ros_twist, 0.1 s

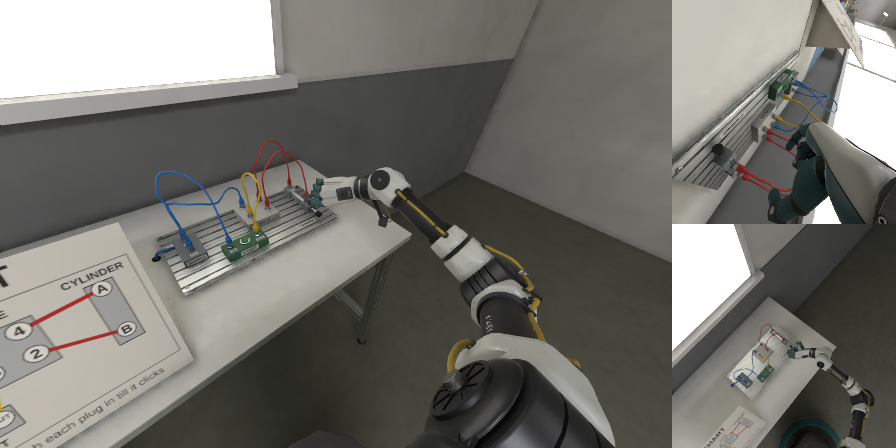R 606 -468 143, 92 -17 -35, 14 98 -11, 40, tips 15 10 115, 15 85 117, 6 44 74, -10 40 66, -21 39 60. Base. Head -41 36. Camera 111 -63 565, 55 -53 -65, -65 -76 7

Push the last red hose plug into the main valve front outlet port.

twist: {linear: {x: -0.010, y: -0.006, z: -0.001}, angular: {x: -0.04, y: 0.03, z: 0.00}}
gripper: {position: 0.043}
thumb: {thumb_x: 0.000, thumb_y: 0.000, thumb_z: 0.000}
index: {index_x: 0.000, index_y: 0.000, index_z: 0.000}
middle: {middle_x: 0.000, middle_y: 0.000, middle_z: 0.000}
ring: {ring_x: 0.000, ring_y: 0.000, ring_z: 0.000}
little: {little_x: 0.000, little_y: 0.000, little_z: 0.000}
cmd_vel: {linear: {x: 0.000, y: 0.000}, angular: {z: 0.00}}
head: {pan: 0.00, tilt: 0.00}
